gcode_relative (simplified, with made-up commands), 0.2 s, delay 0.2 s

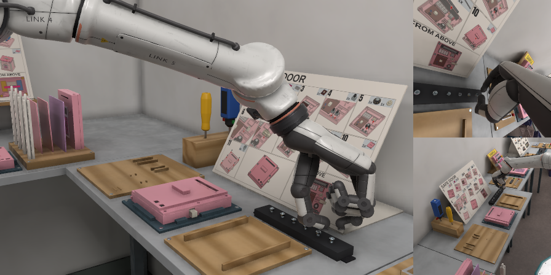R 156 -742 31, -22 -1 -98, 4 -100 0, 0, tips 25 51 154, 26 82 157, 9 62 105, -14 57 94, -31 56 85. Base. Camera -509 -517 362, 97 -2 -25, -2 -100 1

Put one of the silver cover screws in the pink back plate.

G91 G1 X-0.1 Y0.1 Z-6.3
